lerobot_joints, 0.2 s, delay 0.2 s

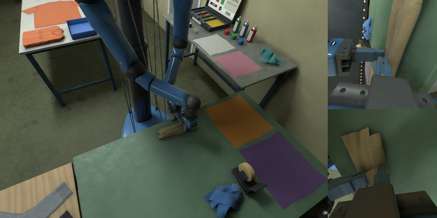R joints -36 26 60 0 -86 -55, 489 79 186, 0 0 -100, 100 0 0, 0. L joints -43 -17 84 -90 -40 15, 442 79 194, 95 0 -31, -31 0 -95, 2. Torso joints 800. Base. Camera 896 -270 1007, -56 28 -78, 42 91 2
{"right_j1.pos": -35.7, "right_j2.pos": 25.9, "right_j3.pos": 59.6, "right_j4.pos": 0.1, "right_j5.pos": -85.7, "right_j6.pos": -54.5, "right_grip.pos": 0, "left_j1.pos": -42.5, "left_j2.pos": -17.3, "left_j3.pos": 83.8, "left_j4.pos": -89.6, "left_j5.pos": -40.2, "left_j6.pos": 15.2, "left_grip.pos": 2, "t1.pos": 799.8, "forward.pos": 0.0, "left.pos": 0.0, "turn_left.pos": 0.0}

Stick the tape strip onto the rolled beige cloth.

{"right_j1.pos": -35.7, "right_j2.pos": 25.9, "right_j3.pos": 59.1, "right_j4.pos": 0.1, "right_j5.pos": -85.0, "right_j6.pos": -54.5, "right_grip.pos": 0, "left_j1.pos": -42.9, "left_j2.pos": -17.6, "left_j3.pos": 84.6, "left_j4.pos": -88.8, "left_j5.pos": -40.6, "left_j6.pos": 14.3, "left_grip.pos": 13, "t1.pos": 799.5, "forward.pos": 0.0, "left.pos": 0.0, "turn_left.pos": 0.0}
